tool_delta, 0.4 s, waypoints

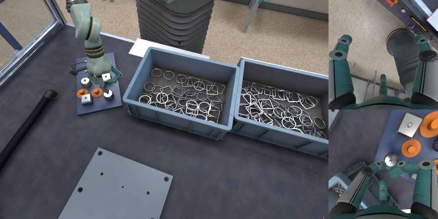R -231 584 414, 3 95 -32, -9 32 94, 9, tips 0 0 147, 16 9 108, -17 10 108. L 455 408 787, 0 100 0, -74 0 -67, 142, tips 0 82 147, 71 -41 147, -71 -41 147. Base. Camera 666, 0 87 48, 100 0 0

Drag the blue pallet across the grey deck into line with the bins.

R490496545493497492501t500501500i499501500m500500500 L501499500500500500500 B500500500
